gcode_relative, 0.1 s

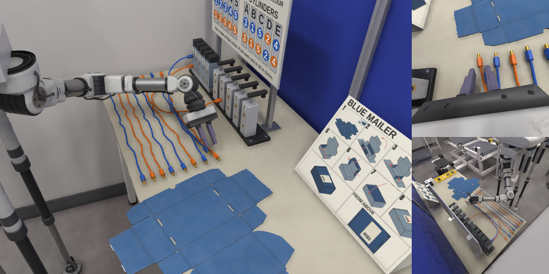R 781 -72 41, 13 -69 -71, -98 -19 0, 22. Base. Camera 447 -968 847, 26 73 -63, 94 -33 0

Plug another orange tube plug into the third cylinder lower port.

G91 G1 X1.4 Y-8.0 Z-3.1
